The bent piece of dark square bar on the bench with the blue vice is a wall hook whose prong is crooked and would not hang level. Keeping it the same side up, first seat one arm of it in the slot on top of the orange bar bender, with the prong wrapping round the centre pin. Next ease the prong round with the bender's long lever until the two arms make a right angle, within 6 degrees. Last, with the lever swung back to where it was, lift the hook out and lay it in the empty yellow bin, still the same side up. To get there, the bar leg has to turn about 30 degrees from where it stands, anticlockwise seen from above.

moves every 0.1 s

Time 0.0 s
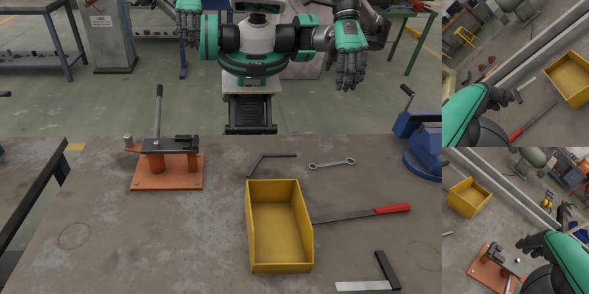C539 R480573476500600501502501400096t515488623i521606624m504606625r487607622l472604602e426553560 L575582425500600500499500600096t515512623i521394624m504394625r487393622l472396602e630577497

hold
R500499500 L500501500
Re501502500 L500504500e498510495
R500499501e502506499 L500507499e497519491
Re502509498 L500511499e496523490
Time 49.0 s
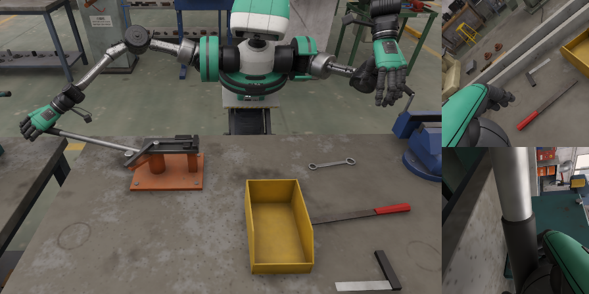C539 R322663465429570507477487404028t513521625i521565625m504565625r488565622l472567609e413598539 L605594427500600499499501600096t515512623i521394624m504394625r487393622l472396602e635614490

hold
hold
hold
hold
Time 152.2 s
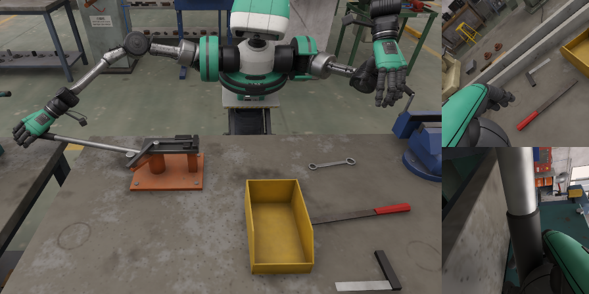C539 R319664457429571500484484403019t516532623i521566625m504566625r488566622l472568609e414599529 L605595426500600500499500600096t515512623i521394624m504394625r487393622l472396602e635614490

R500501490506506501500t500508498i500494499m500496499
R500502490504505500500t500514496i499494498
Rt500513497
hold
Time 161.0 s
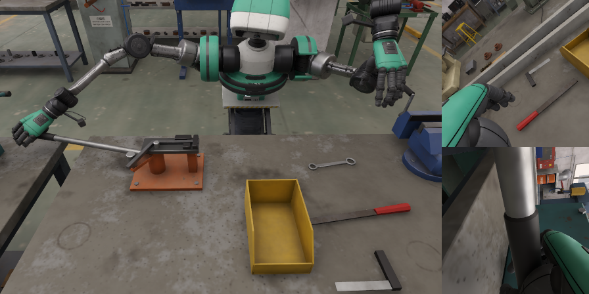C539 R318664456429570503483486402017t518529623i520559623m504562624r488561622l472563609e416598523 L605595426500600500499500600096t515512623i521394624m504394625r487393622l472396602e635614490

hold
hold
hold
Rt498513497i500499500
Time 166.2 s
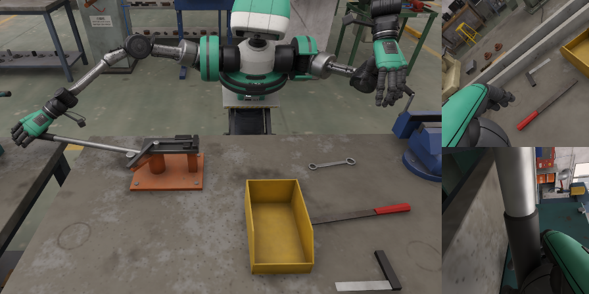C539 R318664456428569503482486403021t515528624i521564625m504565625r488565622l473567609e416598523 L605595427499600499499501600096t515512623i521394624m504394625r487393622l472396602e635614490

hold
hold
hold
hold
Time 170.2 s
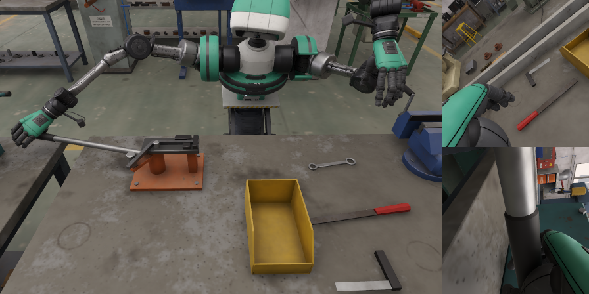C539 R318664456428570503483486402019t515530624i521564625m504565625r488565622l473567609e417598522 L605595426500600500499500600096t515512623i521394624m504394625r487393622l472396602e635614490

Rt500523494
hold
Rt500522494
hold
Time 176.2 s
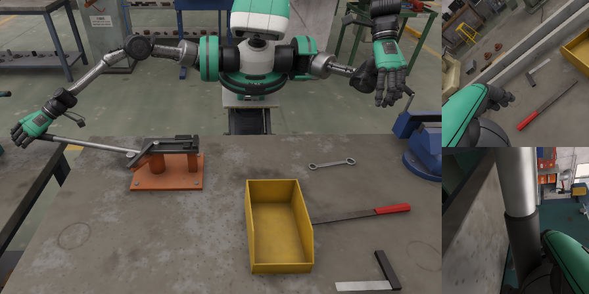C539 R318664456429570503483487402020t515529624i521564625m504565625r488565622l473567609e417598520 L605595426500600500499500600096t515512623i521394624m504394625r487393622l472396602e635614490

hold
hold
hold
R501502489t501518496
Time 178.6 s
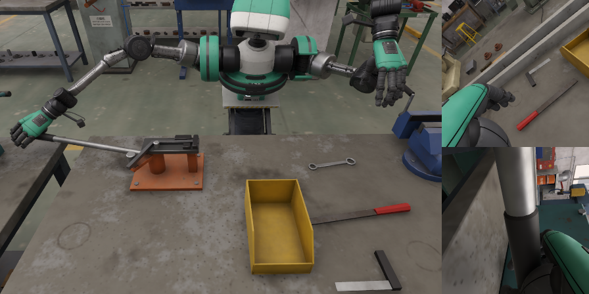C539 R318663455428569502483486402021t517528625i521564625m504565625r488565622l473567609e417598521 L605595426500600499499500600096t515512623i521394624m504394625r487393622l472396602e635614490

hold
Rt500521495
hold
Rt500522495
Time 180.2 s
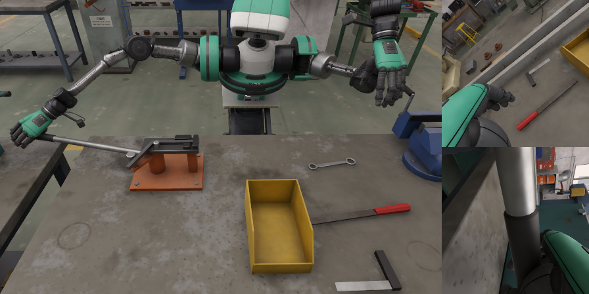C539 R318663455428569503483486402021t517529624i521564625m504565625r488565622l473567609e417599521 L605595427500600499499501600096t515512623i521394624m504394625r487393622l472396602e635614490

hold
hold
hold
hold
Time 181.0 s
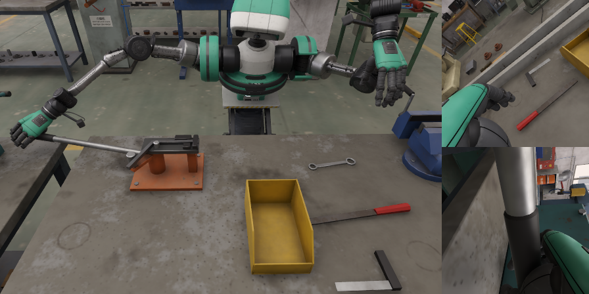C539 R318663455428569503483486402020t517529624i521564625m504565625r488565622l473567609e417598521 L605595426500600499499500600096t515512623i521394624m504394625r487393622l472396602e635614490

hold
hold
hold
hold
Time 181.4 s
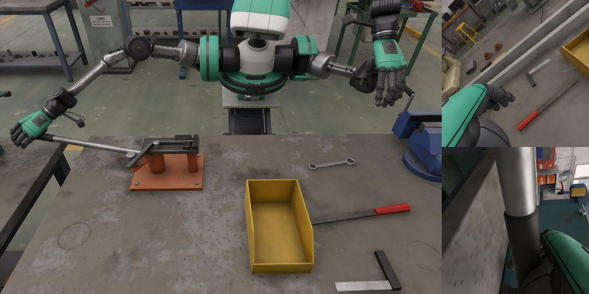C539 R318663455428569503483486402020t517529624i521564625m504565625r488565622l473567609e417598520 L605595426500600500499500600096t515512623i521394624m504394625r487393622l472396602e635614490

hold
R502502488
hold
hold
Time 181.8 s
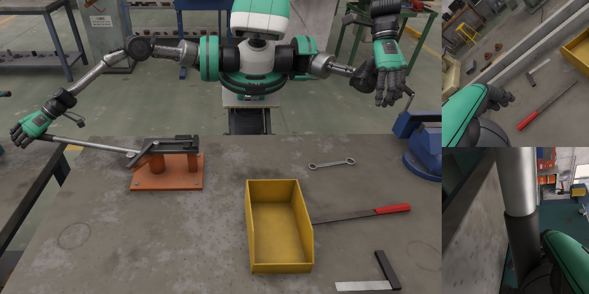C539 R318664455428569503483486402020t517529624i521564625m504565625r488565622l473567609e417598520 L605595426500600500499500600096t515512623i521394624m504394625r487393622l472396602e635614490

hold
hold
hold
hold
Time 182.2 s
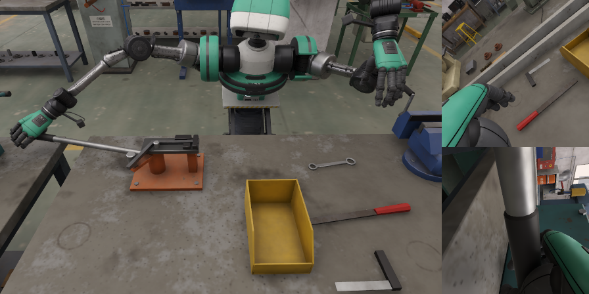C539 R318663455428569503483486402020t517529624i521564625m504565625r488565622l473567609e417598520 L605595426500600500499500600096t515512623i521394624m504394625r487393622l472396602e635614490

hold
hold
hold
R502502488
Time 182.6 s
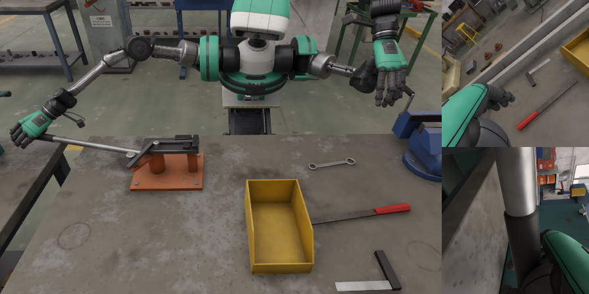C539 R318663455428569503483486402020t517529624i521564625m504565625r488565622l473567609e417598520 L605595426500600500499500600096t515512623i521394624m504394625r487393622l472396602e635614490

hold
hold
hold
hold
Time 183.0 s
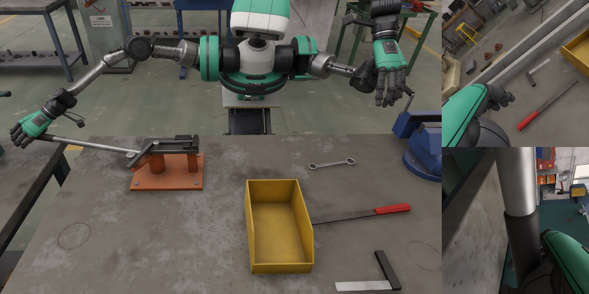C539 R318663455428569503483486402020t517529624i521564625m504565625r488565622l473567609e417599520 L605595427500600499499501600096t515512623i521394624m504394625r487393622l472396602e635614490

hold
hold
hold
R502503488502502499500
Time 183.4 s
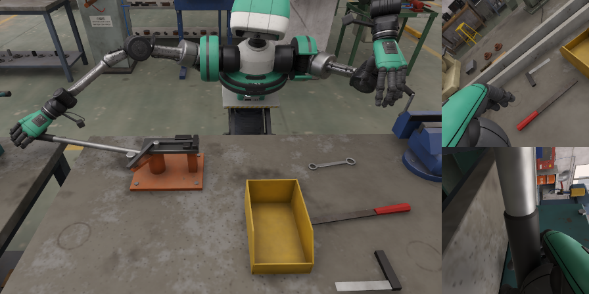C539 R318663455428569503483486402020t517529624i521564625m504565625r488565622l473567609e417599520 L605595426500600499499501600096t515512623i521394624m504394625r487393622l472396602e635614490

hold
hold
hold
hold
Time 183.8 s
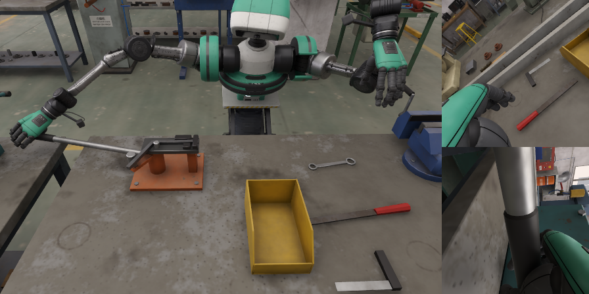C539 R318663455428569502484486402020t517529624i521564625m504565625r488565622l473567609e417599520 L605595426500600499499501600096t515512623i521394624m504394625r487393622l472396602e635614490

hold
hold
R502502488
hold
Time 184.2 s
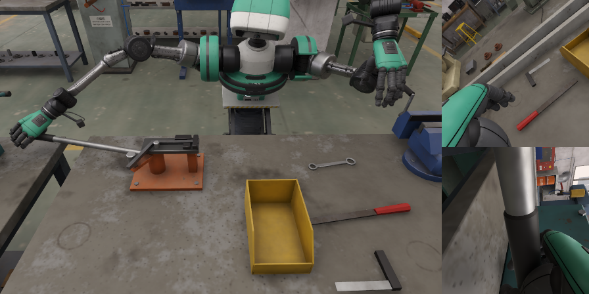C539 R318663455428569502484486402020t517529624i521564625m504565625r488565622l473567609e417599520 L605595426500600500499500600096t515512623i521394624m504394625r487393622l472396602e635614490

hold
hold
hold
hold
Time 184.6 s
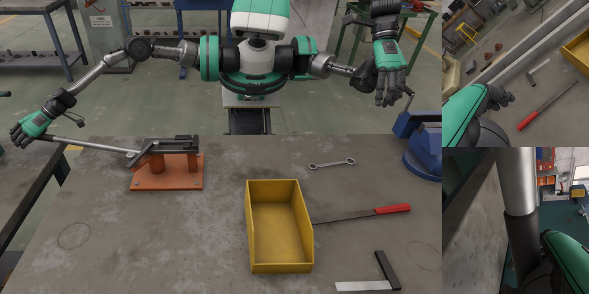C539 R318663455428569502484486402020t517529624i521564625m504565625r488565622l473567609e417599520 L605595426500600499499500600096t515512623i521394624m504394625r487393622l472396602e635614490

hold
hold
hold
Rt499522495
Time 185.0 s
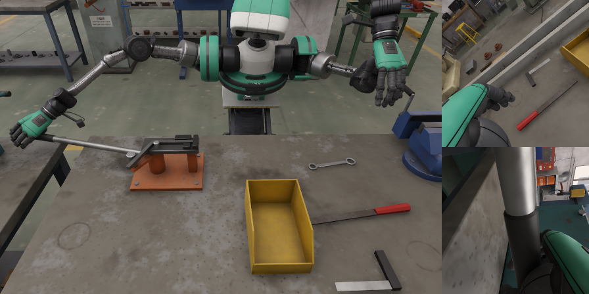C539 R318663455428569502484486402020t517529624i521564625m504565625r488565622l473567609e417599520 L605595426500600499499500600096t515512623i521394624m504394625r487393622l472396602e635614490

R502502488
hold
hold
hold
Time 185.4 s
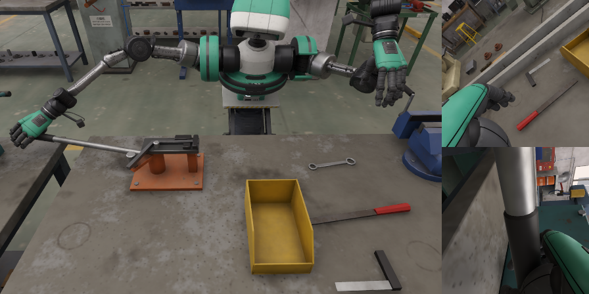C539 R318663455428569502484486402022t517528625i521564625m504565625r488565622l473567609e417599520 L605595427500600499499501600096t515512623i521394624m504394625r487393622l472396602e635614490

hold
hold
Rt500524494
hold
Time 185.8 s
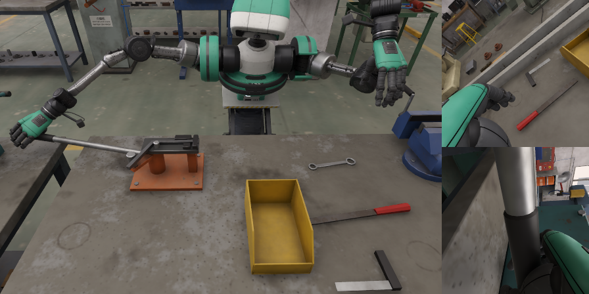C539 R318663455428569502484486402022t517528625i521564625m504565625r488565622l473567609e417599520 L605595427500600499499501600096t515512623i521394624m504394625r487393622l472396602e635614490

hold
R502503488
hold
Rt500524493
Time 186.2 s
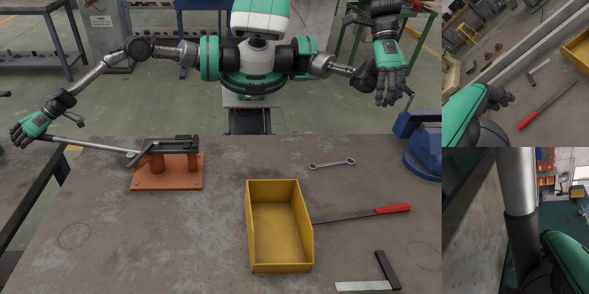C539 R318663455428569502484486402021t517528625i521564625m504565625r488565622l473567609e417599520 L605594427500600499499501600096t515512623i521394624m504394625r487393622l472396602e635614490

hold
Rt500524493
hold
hold
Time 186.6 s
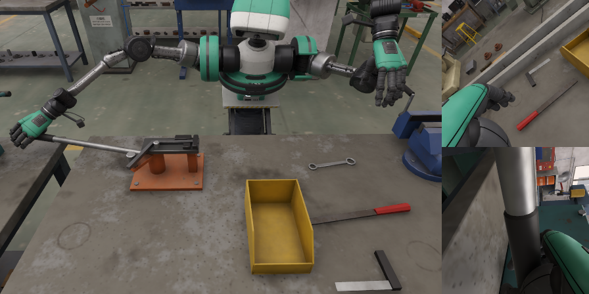C539 R318663455428569502484486402019t517530624i521564625m504565625r488565622l473567609e417599520 L605595426500600499499501600096t515512623i521394624m504394625r487393622l472396602e635614490

Rt499522494
R502502487
R501502487502503500500
hold
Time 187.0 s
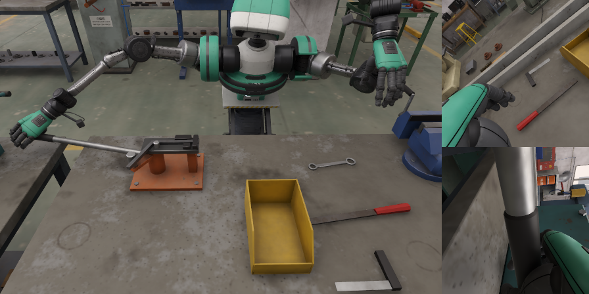C539 R318664455428570502484486402019t517530624i521564625m504565625r488565622l473567609e418599519 L605595427500600499499501600096t515512623i521394624m504394625r487393622l472396602e635614490

Rt500522495
hold
Rt500522495
hold
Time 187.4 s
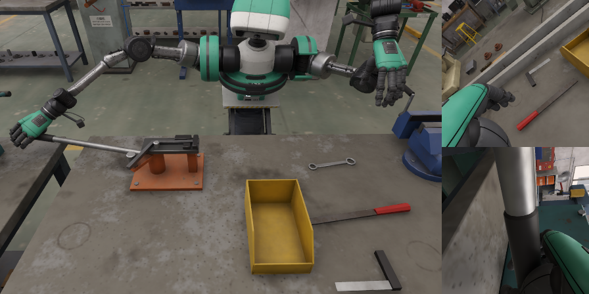C539 R318663455428569502484486402021t517528625i521564625m504565625r488565622l473567609e417599520 L605595427500600499499501600096t515512623i521394624m504394625r487393622l472396602e635614490

hold
hold
Rt500524494
hold
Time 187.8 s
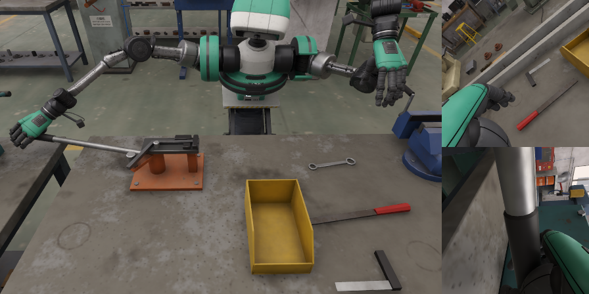C539 R318663455428569501484486402021t517528625i521564625m504565625r488565622l473567609e417599520 L605594427500600499499501600096t515512623i521394624m504394625r487393622l472396602e635614490

hold
hold
hold
Rt500524493
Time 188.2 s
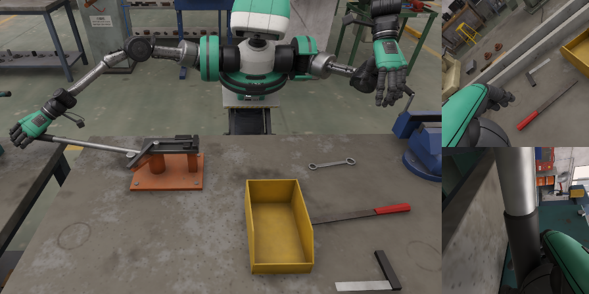C539 R318663454428569501484485402021t517528625i521564625m504565625r488565622l473567609e417599520 L605594427499600499499501600096t515512623i521394624m504394625r487393622l472396602e635614490

hold
hold
Rt499523494
hold
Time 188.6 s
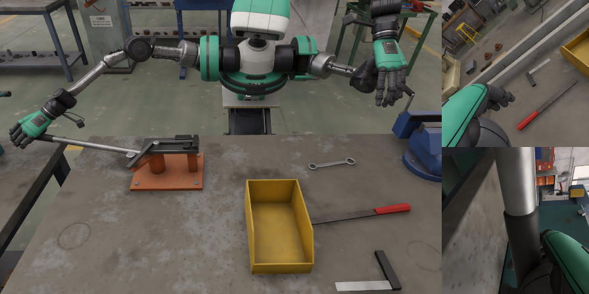C539 R318663455428569502484486402020t518529624i521564625m504565625r488565622l473567609e417599520 L605595427500600499499501600096t515512623i521394624m504394625r487393622l472396602e635614490

hold
hold
hold
R502502487
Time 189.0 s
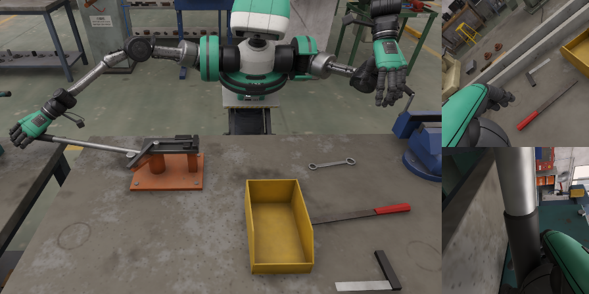C539 R318663454428569502484486402020t517529624i521564625m504565625r488565622l473567609e417599520 L605595427500600499499501600096t515512623i521394624m504394625r487393622l472396602e635614490

hold
hold
Rt499523494
hold
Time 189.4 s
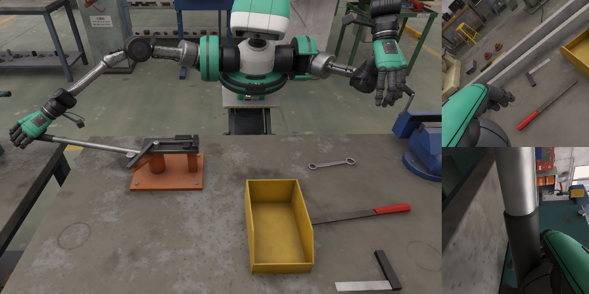C539 R318663454428569502484486402020t517529624i521564625m504565625r488565622l473567609e417599520 L605594427500600499499501600096t515512623i521394624m504394625r487393622l472396602e635614490

hold
Rt499522494
hold
hold
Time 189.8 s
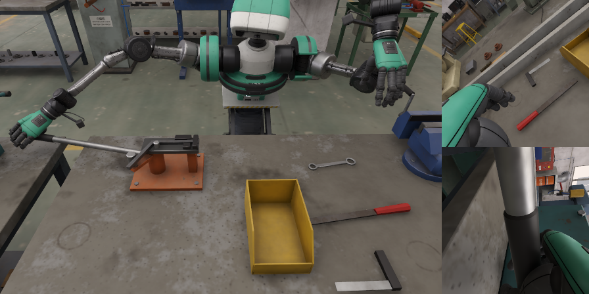C539 R318663454428569502484486402020t517529624i521564625m504565625r488565622l473567609e417599520 L605594427500600499499501600096t515512623i521394624m504394625r487393622l472396602e635614490

hold
Rt499522495
hold
hold
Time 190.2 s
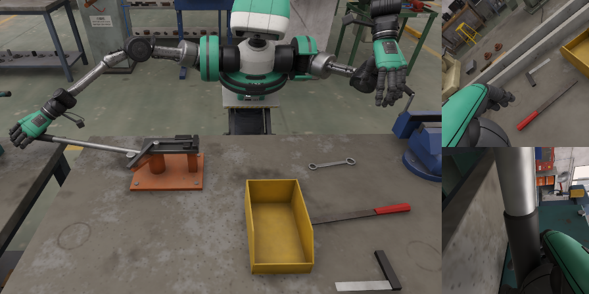C539 R318663454428569502484486402021t517528625i521564625m504565625r488565622l473567609e417599520 L605594427500600499499501600096t515512623i521394624m504394625r487393622l472396602e635614490

hold
Rt499523494
hold
hold
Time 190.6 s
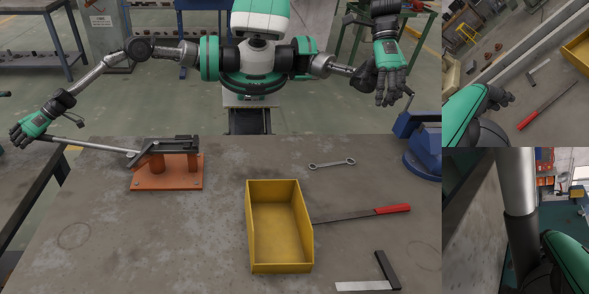C539 R318663454428569501484485402021t517528624i521564625m504565625r488565622l473567609e417599520 L605594427500600499499501600096t515512623i521394624m504394625r487393622l472396602e635614490

Rt499523494
hold
hold
hold
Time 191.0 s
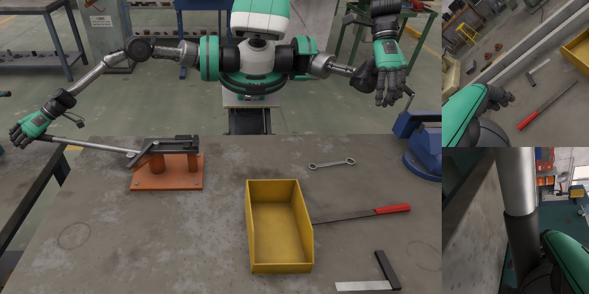C539 R318663454428569501484485402021t517528624i521564625m504565625r488565622l473567609e417599520 L605594427500600499499501600096t515512623i521394624m504394625r487393622l472396602e635614490

R502502487
hold
hold
hold
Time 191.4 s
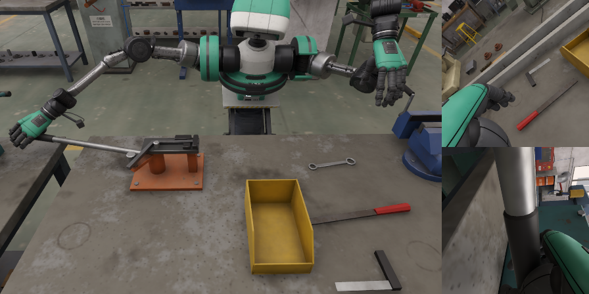C539 R317663454428569501484485402021t517528624i521564625m504565625r488565622l473567609e417599519 L605594427500600499499501600096t515512623i521394624m504394625r487393622l472396602e635614490

hold
hold
hold
hold
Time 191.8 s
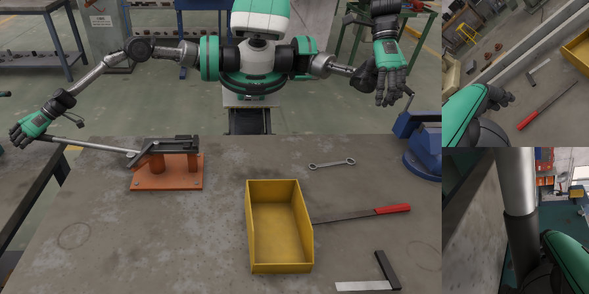C539 R317663454428569501484485402021t518528624i521564625m504565625r488565622l473567609e417600520 L605594427500600499499501600096t515512623i521394624m504394625r487393622l472396602e635614490

hold
hold
hold
hold
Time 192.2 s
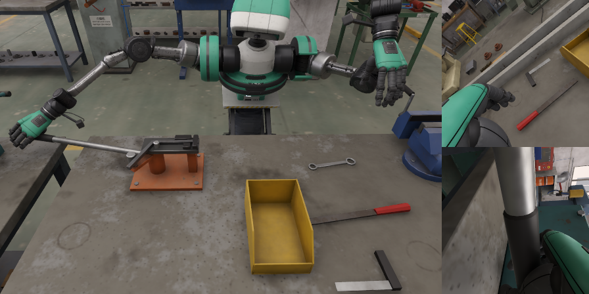C539 R317663454428569501484485402021t518528624i521564625m504565625r488565622l473567609e417600520 L605594427500600499499501600096t515512623i521394624m504394625r487393622l472396602e635614490

hold
hold
hold
hold
